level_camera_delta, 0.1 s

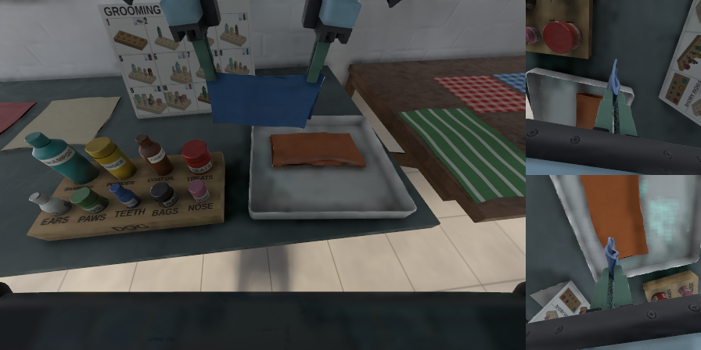R 105 179 390, -10 100 0, -1 -1 -100, 5. L -110 176 391, 10 100 0, -1 0 100, 5. Base. Head 0 54. Camera 386, 0 81 58, 100 0 0

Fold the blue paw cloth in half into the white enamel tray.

R500500500500500500499 L499500500500500500499 B500477498
